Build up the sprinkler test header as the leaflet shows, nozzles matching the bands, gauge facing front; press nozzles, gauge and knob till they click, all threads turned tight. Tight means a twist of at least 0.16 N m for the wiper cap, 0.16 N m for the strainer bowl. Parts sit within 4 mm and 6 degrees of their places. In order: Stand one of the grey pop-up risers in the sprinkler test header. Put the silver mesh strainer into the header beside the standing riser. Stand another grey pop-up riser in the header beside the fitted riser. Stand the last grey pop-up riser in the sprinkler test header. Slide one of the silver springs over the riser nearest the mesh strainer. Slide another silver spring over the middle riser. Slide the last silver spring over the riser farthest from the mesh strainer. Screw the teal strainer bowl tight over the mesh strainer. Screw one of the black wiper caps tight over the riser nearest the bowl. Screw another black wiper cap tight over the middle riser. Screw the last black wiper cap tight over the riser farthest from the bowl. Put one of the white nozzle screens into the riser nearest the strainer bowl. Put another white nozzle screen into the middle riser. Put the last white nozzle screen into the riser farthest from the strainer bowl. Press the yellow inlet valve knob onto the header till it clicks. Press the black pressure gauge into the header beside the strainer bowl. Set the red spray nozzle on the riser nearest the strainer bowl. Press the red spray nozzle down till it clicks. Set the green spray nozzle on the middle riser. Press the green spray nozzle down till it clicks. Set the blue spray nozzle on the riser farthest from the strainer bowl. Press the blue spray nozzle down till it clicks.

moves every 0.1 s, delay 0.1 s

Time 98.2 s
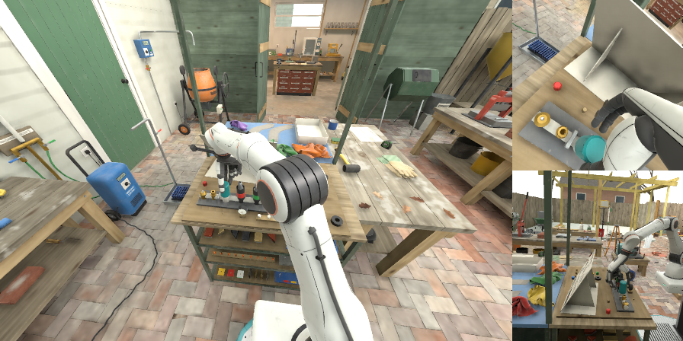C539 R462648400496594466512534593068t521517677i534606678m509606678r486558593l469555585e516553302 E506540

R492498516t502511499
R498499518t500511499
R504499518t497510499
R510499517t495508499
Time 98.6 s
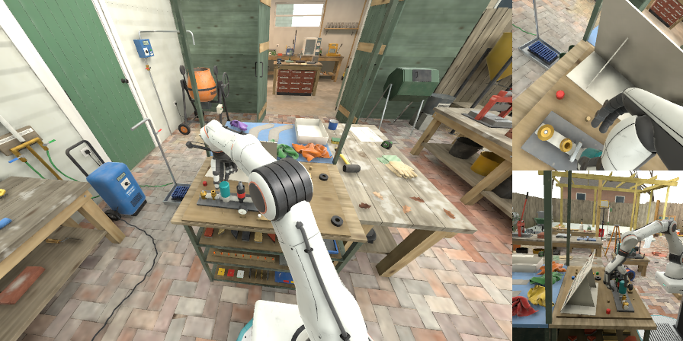C539 R458648406496594466513534593060t528524677i534606678m509606678r486558593l469555585e513559307 E506540

R515499513t493505499
R519499508t491502500
R521499501t489498500
R520500495t490495501
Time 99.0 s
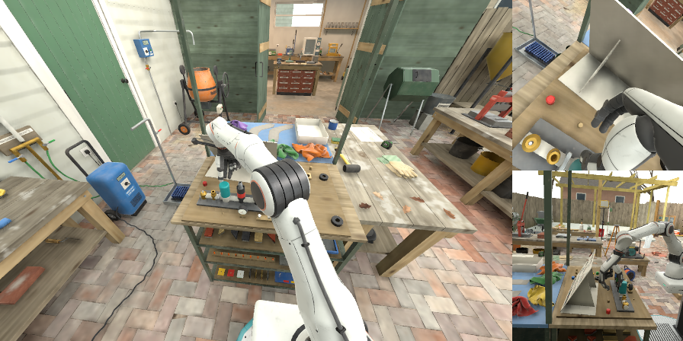C539 R463648412495594466513535593050t527535676i534606678m509606678r486558593l469555585e514561310 E506540

R517500489t492491501
R512500484t496489501
R506500480t499488501
R501499479t502488501
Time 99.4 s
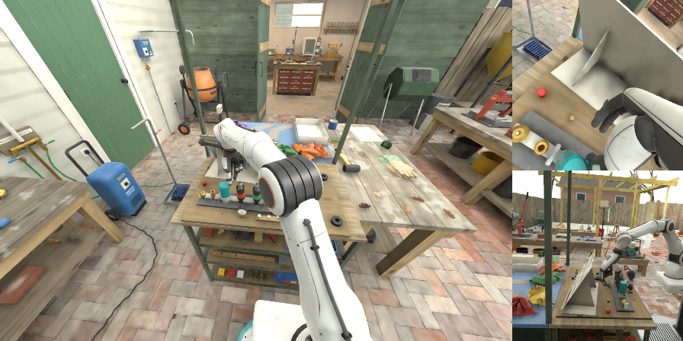C539 R469648409495594466512534593050t515534676i534606678m509606678r486558593l469555585e518556307 E506540

R494499481t504489501
R489499483t507492501
R484498488t509496501
R482497493t510500501
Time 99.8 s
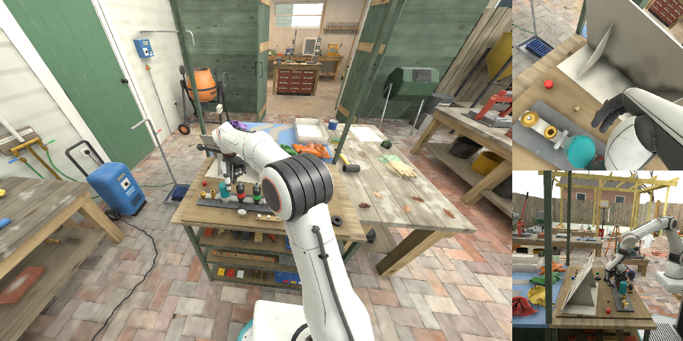C539 R468649401495594466512534593063t514521676i534606678m509606678r486558593l469555585e519552302 E506540

R481498500t509504500
R483498506t507507500
R487499511t505509500
R491498515t502510500
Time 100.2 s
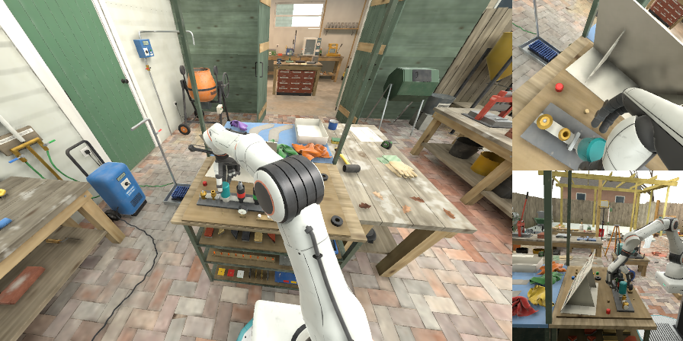C539 R460649401496594466512534593067t524518677i534606678m509606678r486558593l469555585e515554303 E506540

R497498518t499510499
R502499519500499500500t497509499
R508499519500496500500t495508499
R511499517501493501500t494506499
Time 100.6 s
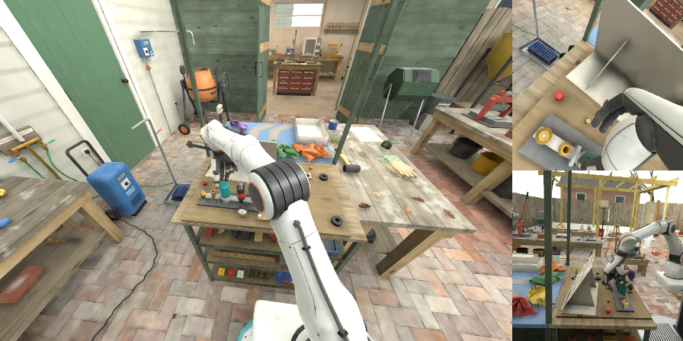C539 R458649408496594466512535593059t528526677i534606678m509606678r486558593l469555585e513560309 E506540

R515499511501491501500t492503499
R519500503501491500500t492500499
R518499495501491500500t494498500
R516498489502491500500t496495501
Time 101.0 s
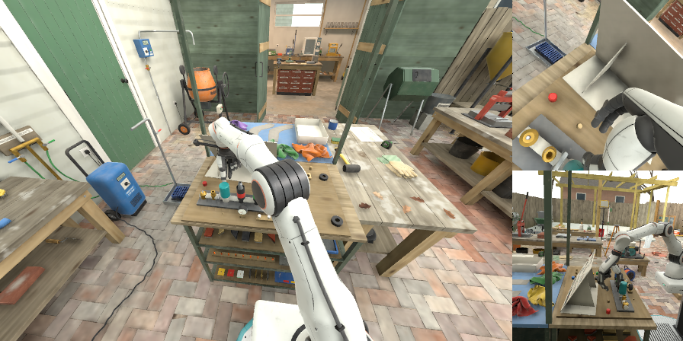C539 R463649413500594465501535594051t522534675i534606678m509606678r486558593l469555585e515562311 E506540

R513496483507491501500t498493501
R509494478512491502500t500493501
R504492472516491502500t501494501
R499492469517492502500t502496501
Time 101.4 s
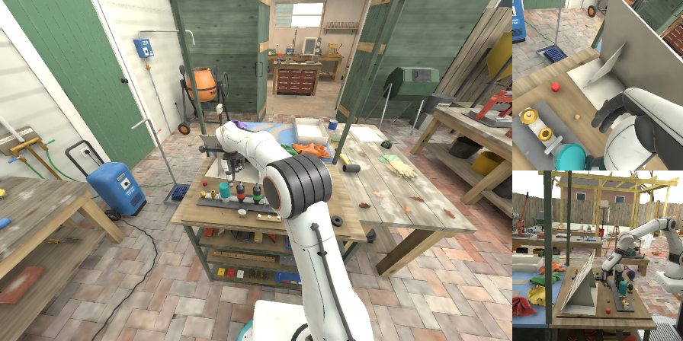C539 R469648407503597475488525596056t518529676i534606678m509606678r486558593l469555585e520551301 E506540

R489493471516492503500t503500500
R480494476515492503500
R484496485509495502500
R494498494503498501500
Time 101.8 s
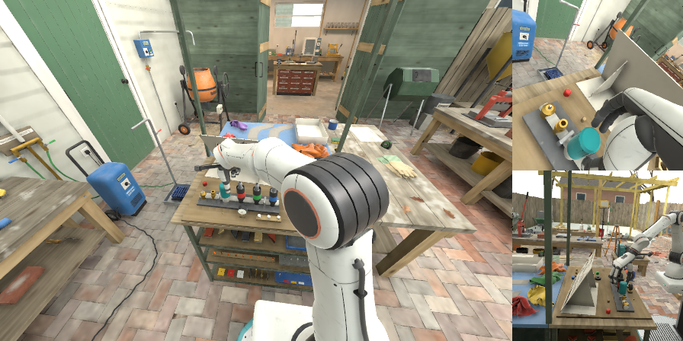C539 R464646397500600500475500597058t521526677i534606678m509606678r486558593l469555585e526540284 E506540

hold
hold
R502499499499495500500t500502500i500498500m500498500
R502499499499489500500t500505500i500495500m500495500
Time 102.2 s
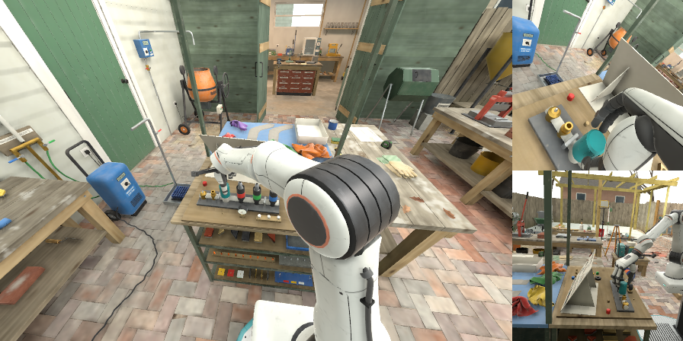C539 R462646396500600503473497596058t521527677i534606678m509606678r486558593l470555585e526539282 E506540

R502498500500487500500
R501498500500487500500t500505500i500495500m500495500
R501499499500492500500t500504500i500495500m500495500
R501499500t500504500i500495500m500495500
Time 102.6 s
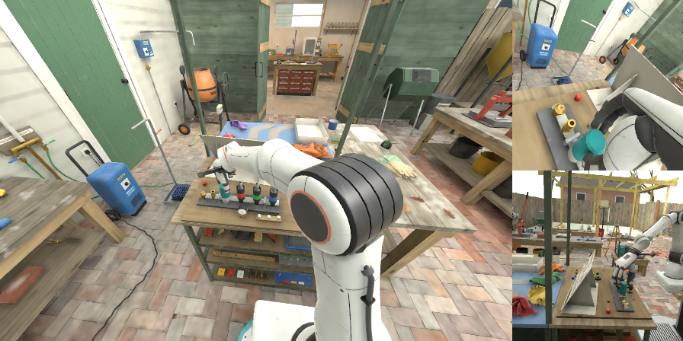C539 R462646396500600502456498590048t521532677i534601678m509601678r486558593l470555585e527540283 E506540

Rt500499500i500495500m500495500
Ri500495500m500495500
R501499499500501501500t500502500i500499500m500499500
R501499498500506500500t500510498i500498499m500498499r500500499l501501499
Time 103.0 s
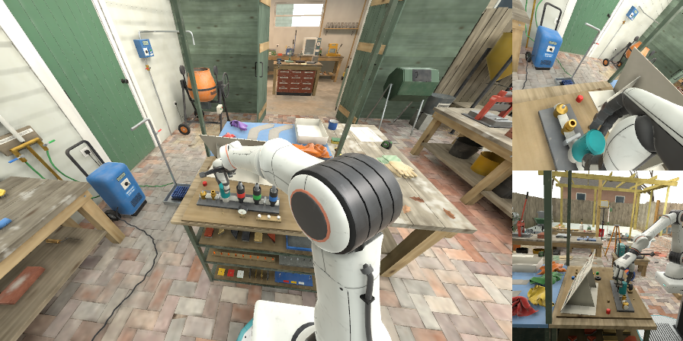C539 R462646396500600502455498589042t521531677i534595678m509595678r486558593l470555585e528540284 E506540

R501499498500511500500t501517497i499495499m500496498r500500496l501501496
R501499499500514500500t502519496i499492498m500492497
R501499499500515500500r500500496l501501496
R501499500500517499500t502518496i499490498m499491497r500500496l501501496
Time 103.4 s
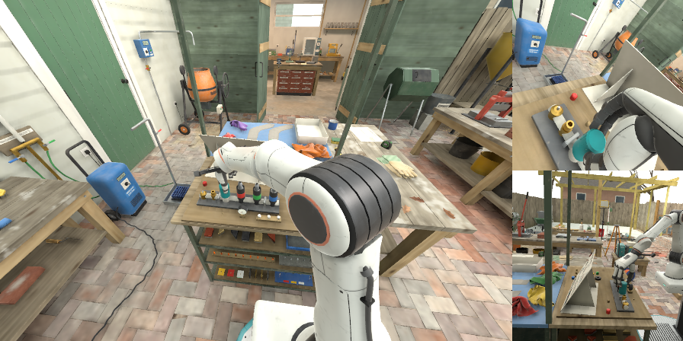C539 R463646396500600502470498595039t521535676i534595678m509596678r486558590l470556581e527540283 E506540

R501498500500518499500r500501496
R501498500501519499500i498491498r500501496l500501497
R501499500501519499500t503519496r500501496l500501497
R501499500500519500500
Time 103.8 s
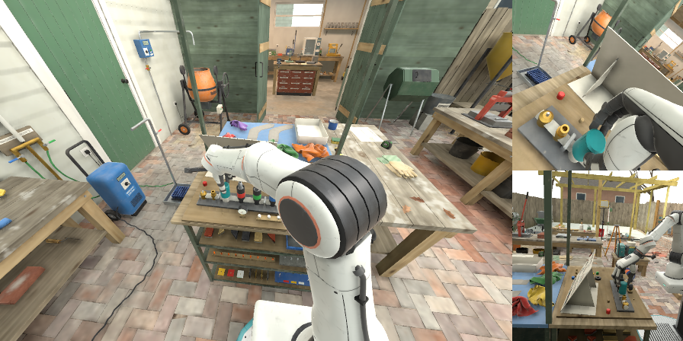C539 R463646396501600502497498600039t520534677i534595678m508595678r486558585l470558577e524540283 E506540

R501499500500520500500t504519496r500501496l500501497
R501499500500520499500
R501499500500519499500
R502499500499519499500t507519496m500491497r499502498l500501499
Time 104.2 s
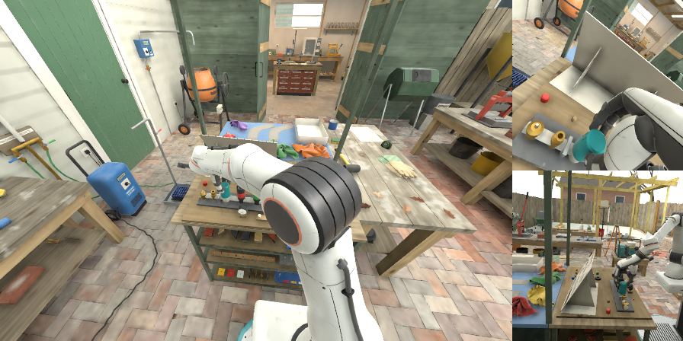C539 R463646396501600502525498597039t518534676i534594678m508595678r486559581l469559573e519542285 E506540

R502499499499519499500
R502499499500515499500
R500499500500494500500t510519496
hold
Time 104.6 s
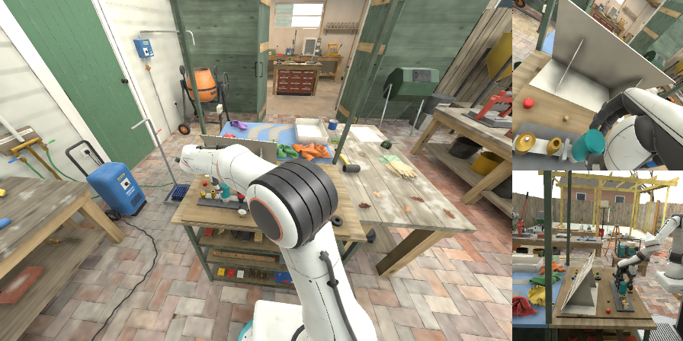C539 R463646396503600502545497589038t516534676i534594678m509594677r486561579l469560572e514546288 E506540

R500499500500496501500
R499499500i498490497m500495498
hold
Rt505512498i499494499m500497499
R499498500t501502500i500499500m500499500
Rt500499500i500501500m500501500
Rt500499500i500501500m500501500
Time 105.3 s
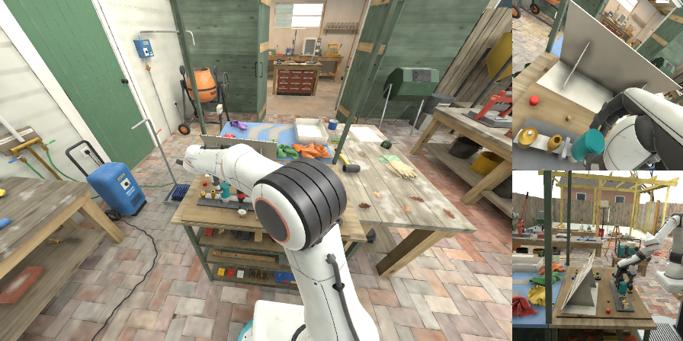C539 R463646396502600501537498593040t519533677i534596678m508593677r486561579l469560572e516544287 E506540

R499496499t501499500i500502500m500502500
R500489499t501498500i500503500m500502500
R501481499t502494500i500508500m500509500r500499502l501498503
R502475498t502490500i500510500m501514500r500499505l500498504
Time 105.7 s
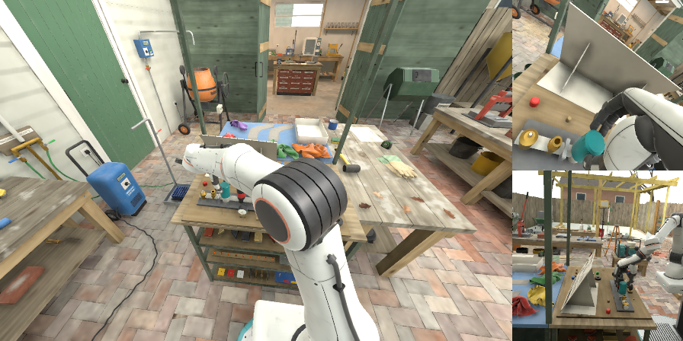C539 R463644396502600502537498593045t519531677i534598678m508596678r486561579l469560572e516544287 E506540

R507473498t501495500m501511500r501496507l501497508
R518472497m500504500r500498508l500499504
R531474496t500502500r500500506
R541478497r500500506l500500502
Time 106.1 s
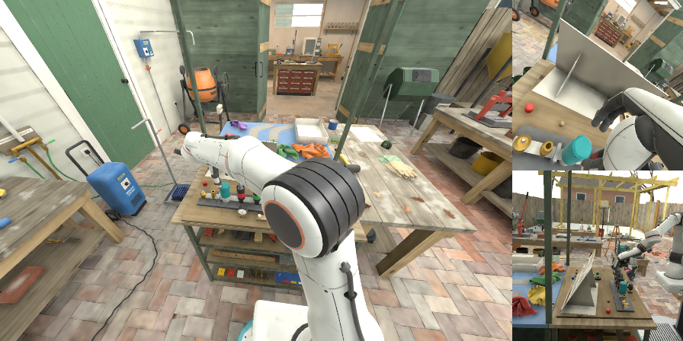C539 R466632396502600502537498593063t521523677i534608678m509609678r486557587l469557579e520541283 E506540

R549483500500501500500r500500503
R553488502r500500503l501500502
R553492505l501500502
R552496509500501500500r500500501l501500502
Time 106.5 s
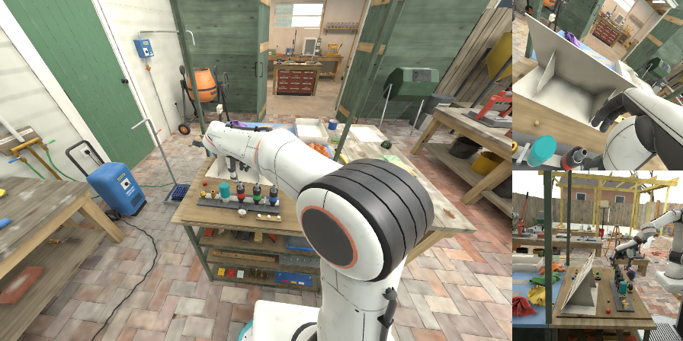C539 R486625396501600502538498593062t521525677i534608678m509608678r486557593l469557581e530537276 E506540

R552500512
R551503514l500499502
R549505516501501499500
R549510519
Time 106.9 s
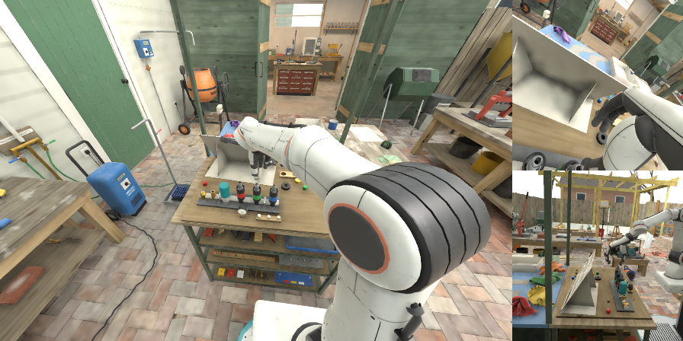C539 R508625401500600501538499592062t521525677i534608678m508608678r486558594l470556583e536535274 E506540

R546514521500501500500
R544518523501502500500l501500500
R540524524
R534530523
